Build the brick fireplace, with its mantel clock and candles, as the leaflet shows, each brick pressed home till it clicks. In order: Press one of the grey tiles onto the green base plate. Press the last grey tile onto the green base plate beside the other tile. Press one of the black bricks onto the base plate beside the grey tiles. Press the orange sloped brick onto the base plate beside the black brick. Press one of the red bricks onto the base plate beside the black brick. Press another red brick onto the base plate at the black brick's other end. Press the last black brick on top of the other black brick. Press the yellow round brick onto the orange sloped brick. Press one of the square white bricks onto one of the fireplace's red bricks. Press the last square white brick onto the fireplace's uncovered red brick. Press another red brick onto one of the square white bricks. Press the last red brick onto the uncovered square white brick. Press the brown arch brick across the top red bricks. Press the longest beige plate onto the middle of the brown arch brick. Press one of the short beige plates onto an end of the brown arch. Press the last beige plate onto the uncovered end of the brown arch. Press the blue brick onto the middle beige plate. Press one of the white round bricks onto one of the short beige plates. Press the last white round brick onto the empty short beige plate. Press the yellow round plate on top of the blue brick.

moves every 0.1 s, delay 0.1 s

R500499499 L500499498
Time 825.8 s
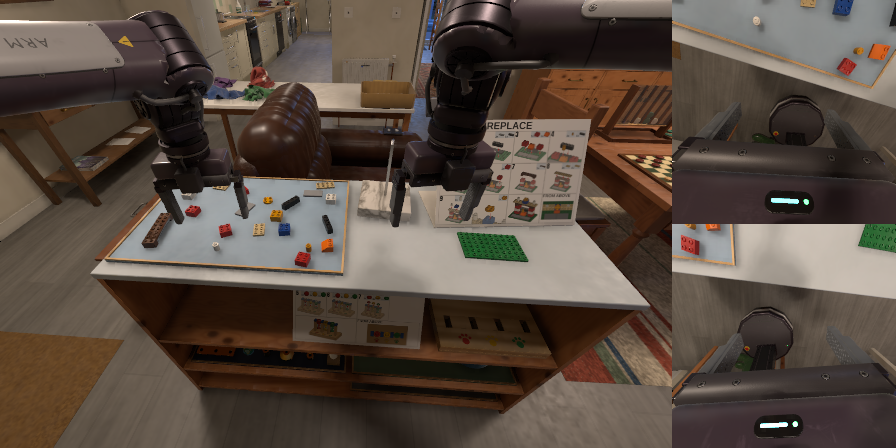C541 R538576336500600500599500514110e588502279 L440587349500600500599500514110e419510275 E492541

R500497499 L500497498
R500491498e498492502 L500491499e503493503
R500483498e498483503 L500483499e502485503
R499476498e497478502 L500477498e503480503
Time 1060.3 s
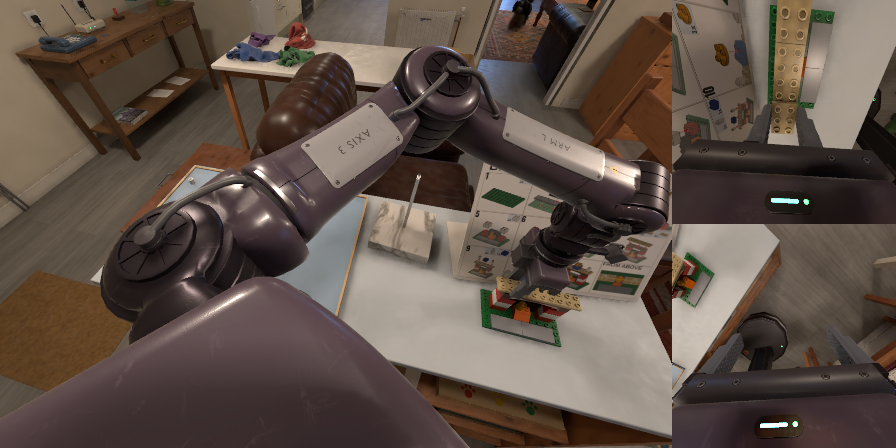C550 R629574229504600501552499414110e585499165 L593637316500600500473500404031e524541326 E554550

L499502500
L498506500
L498509500
L498509500
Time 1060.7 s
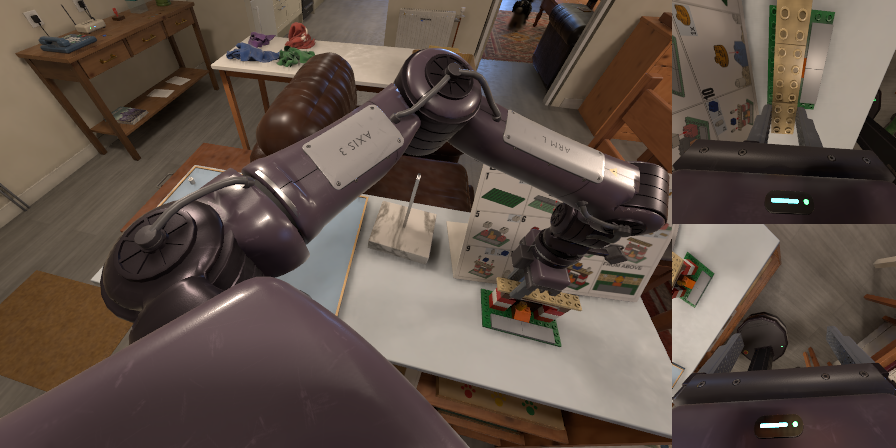C550 R629574229504600501552499414110e585499165 L594637316500600500473500404031e525542326 E554550

hold
hold
L498503500
L498500500500500500510
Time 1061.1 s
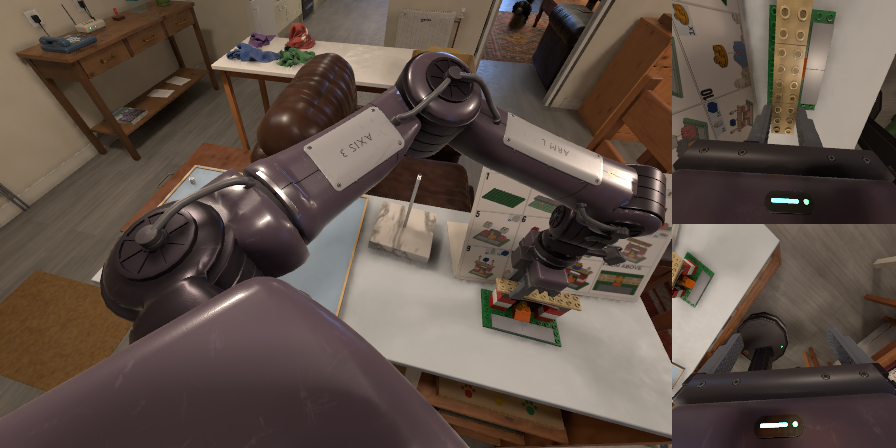C550 R629574230504600501552499414110e586499166 L594638316500600500473500404031e525542326 E554550

L498500500500500500507
hold
hold
hold
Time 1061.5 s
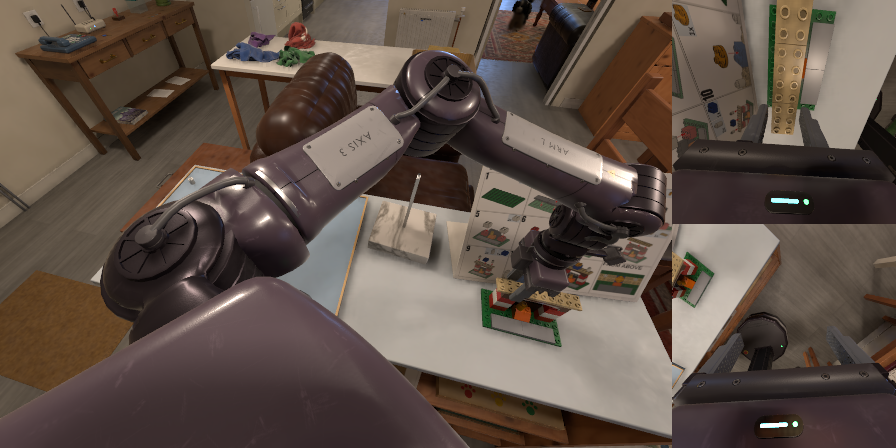C550 R629574229504600501552499414110e585499165 L594638316500600500473500404041e524542326 E554550

hold
hold
L498499500
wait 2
L492488502499500500508
L483478504
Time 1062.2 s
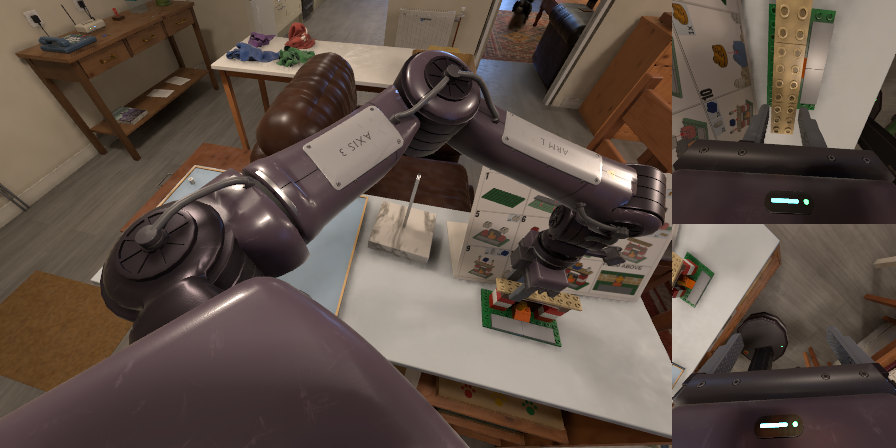C550 R629574229504600501552499414110e585499165 L593638316500600500473500404038e524542326 E554550

L467482508500499500500e474485521
L452493511500498500500e464490528
L445500513500497500500e458497530
L445504513500497500500e456500527
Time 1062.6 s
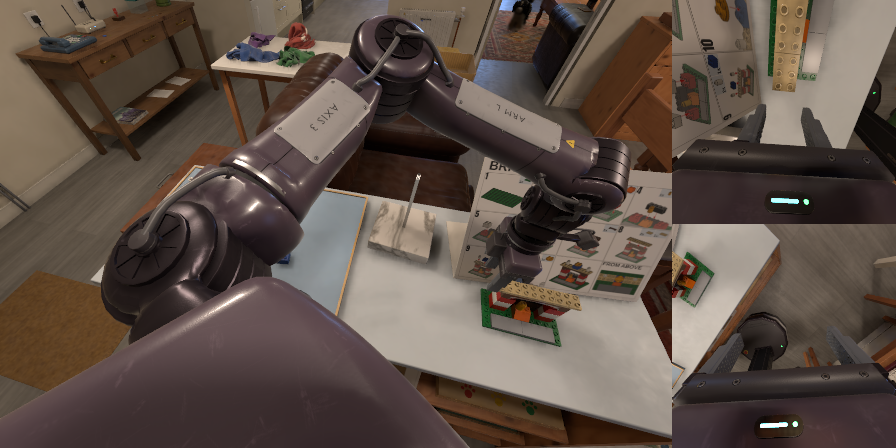C550 R629574229504600501552499414110e585499165 L577632320500600500475500403046e512536335 E554550

L445506513500498500500e457502522
L446506513500498500500e455503519
L446506512500497501500e455502515
L445506512500497501500
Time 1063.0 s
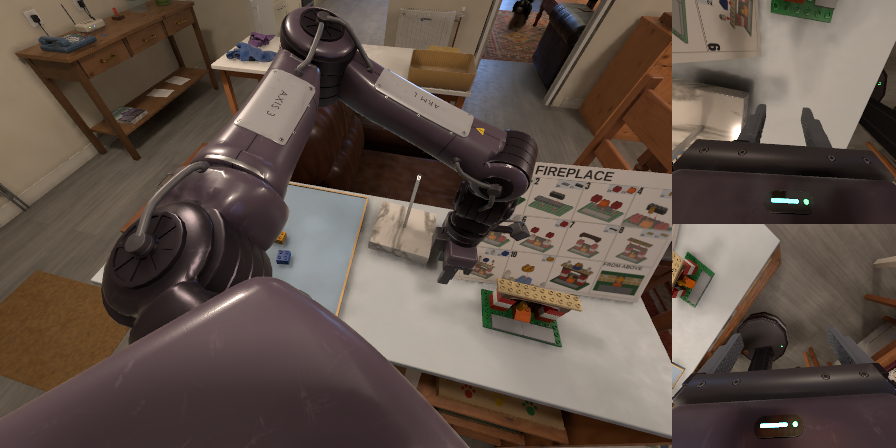C551 R629574229504600501552499414110e585499165 L554635325501600500479500402046e491537346 E554550

L445505513500498500500
L445506513500498500500
L446507513500498501500
L446508513500497501500
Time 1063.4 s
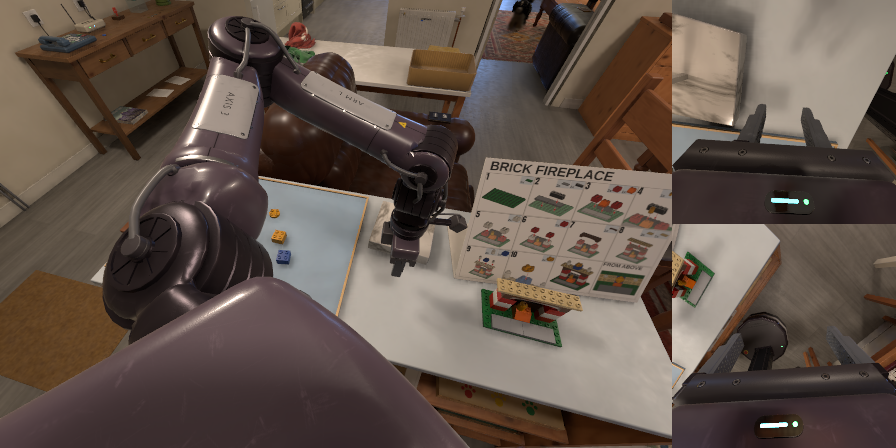C551 R629574229504600501552499414110e586499165 L530637331501600500482500402046e467540350 E554550

L446508512
L446507512500498500500
L446507511499497500500
L446506511500497500500
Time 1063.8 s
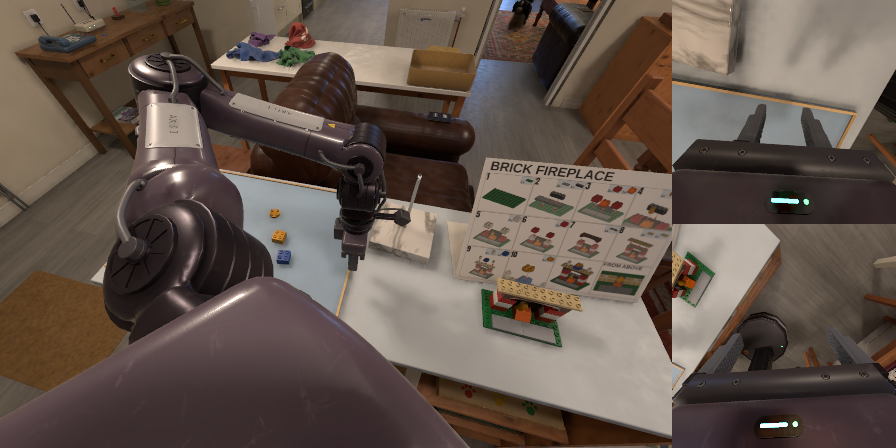C551 R629574230504600501552499414110e586499165 L507641336501600500486500401046e440548344 E554550

L446505511500498501500e448519465
L446505512500497501500e456505463
L446505513e462496462
L448505512501498501500e468489464
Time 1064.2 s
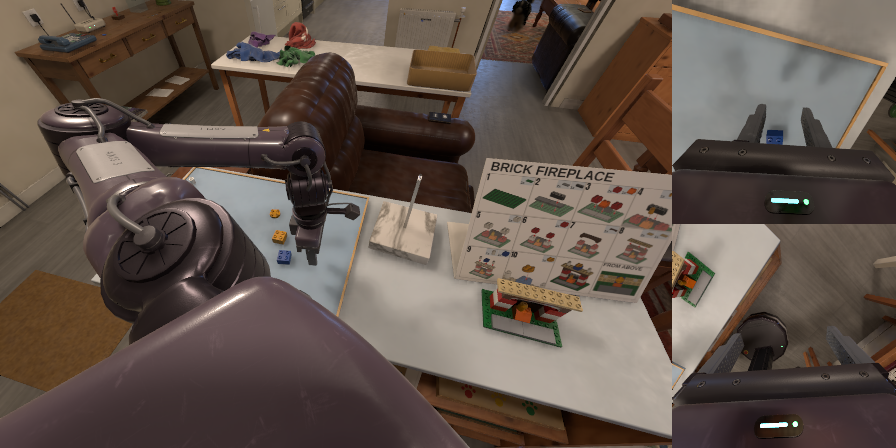C551 R629574230504600501552499414110e586499165 L483644342500600499490499400046e416557328 E554550

L457507510501497500500e480483473
L466509507e488484481
L480510504
L492508501
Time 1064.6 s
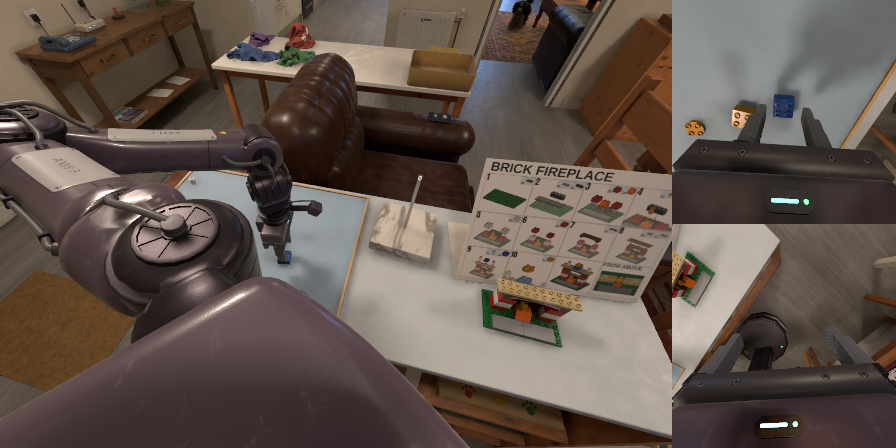C550 R630574230504600501552499414110e587499166 L466647346500600500493500400046e406550314 E554550

L498504500
hold
hold
hold
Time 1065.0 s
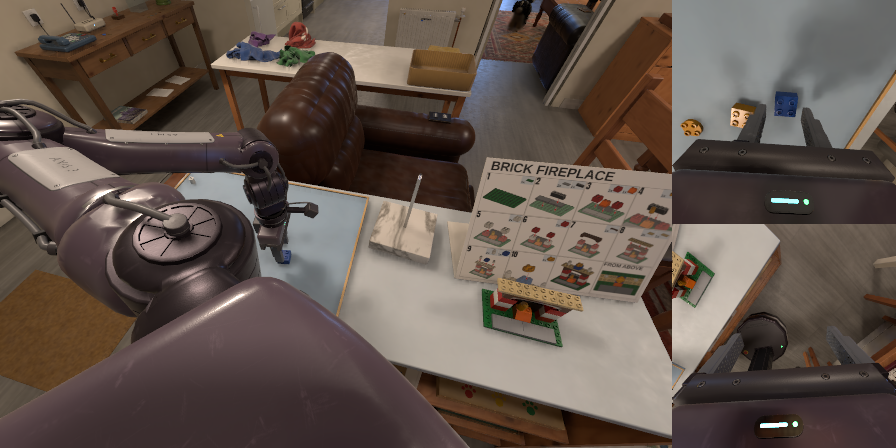C551 R630574230504600501552499414110e586499166 L465649346500600500493500400046e405550313 E554550

hold
hold
L501499497
L502499497
hold
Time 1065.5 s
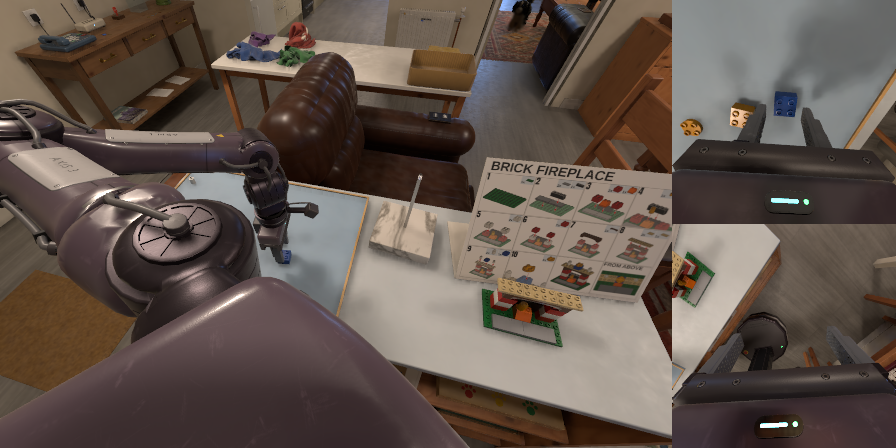C550 R630574230504600501552499414110e586499165 L465649346500600500493500400046e405550313 E554550

hold
hold
L499504499
L499509499
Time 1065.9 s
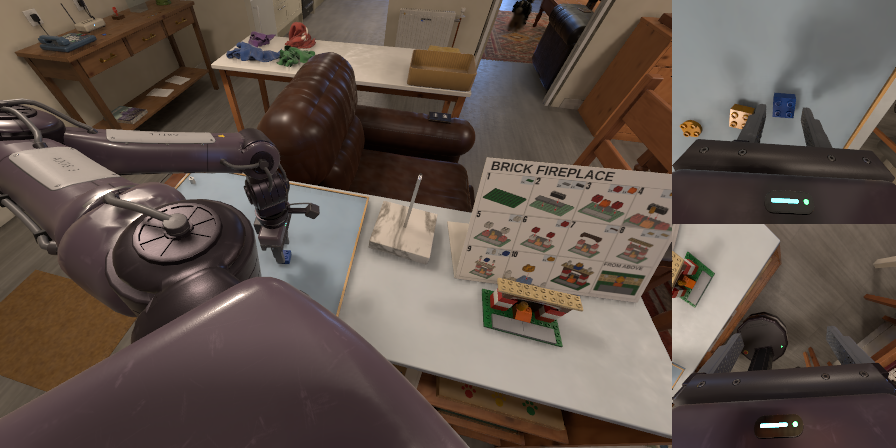C550 R630574230504600501552499414110e586499166 L465649346500600500493500400046e406550314 E554550

L499512499
L500512499
L500509499
L499505499
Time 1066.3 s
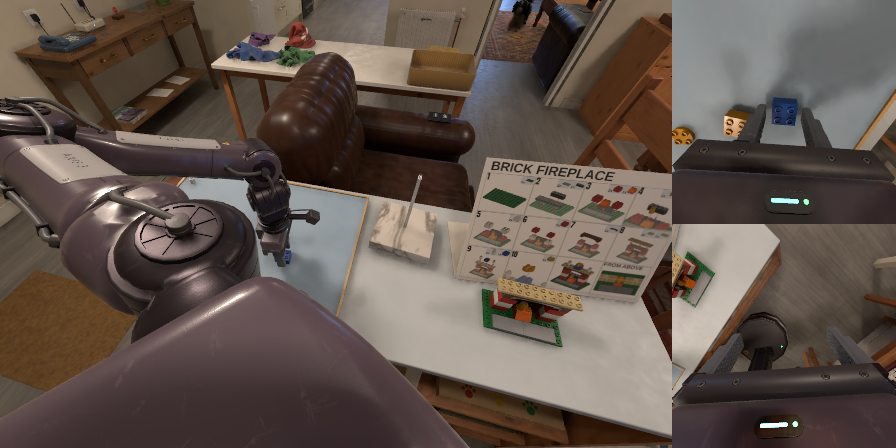C550 R630574230504600501552499414110e586499165 L465654346500600500493500400046e407550316 E554550

L500502498
L500500498
hold
L499499499500500500460
L500499499500500500460
L500499499500500500460
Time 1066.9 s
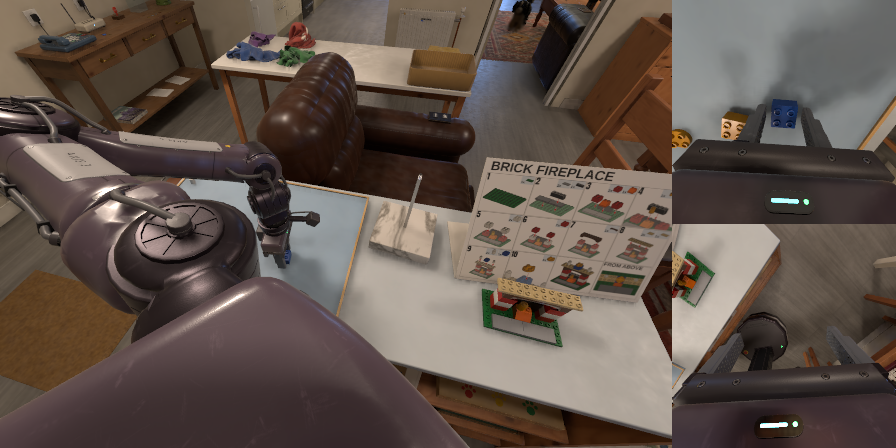C550 R630574230504600501552499414110e586499165 L465656346500600500493500400046e407550316 E554550

hold
hold
hold
L499500499500500500460
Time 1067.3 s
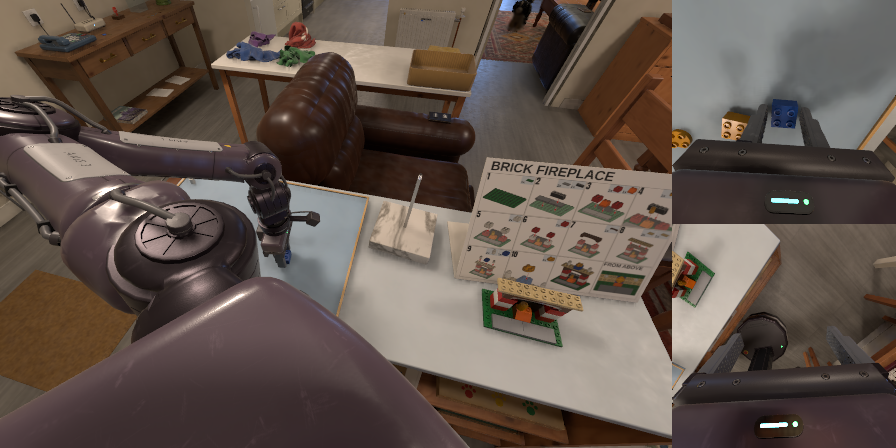C550 R630574230504600501552499414110e586499166 L465656346500600500493500400034e407550317 E554550

L499500499500500500469
hold
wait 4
L507488497
L517478495
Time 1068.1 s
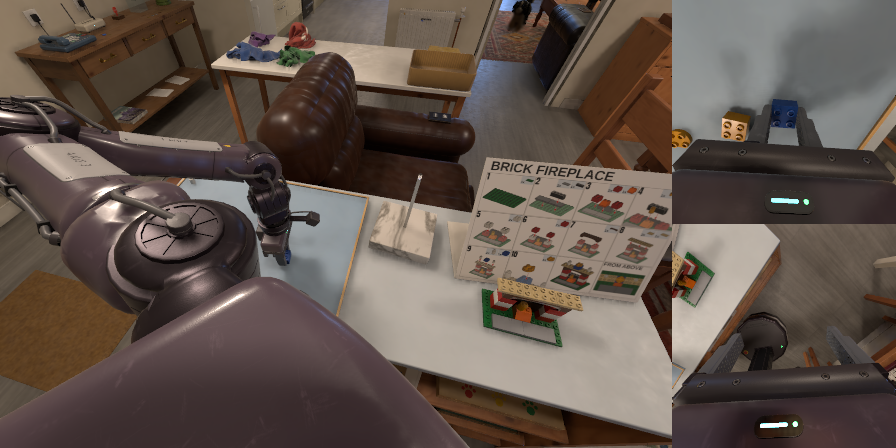C550 R630574230504600501552499414110e586499166 L465655345500600500493500400030e407550317 E554550

L532477492500501500500
L545482488500502500500
L552486486500503500500
L553489486
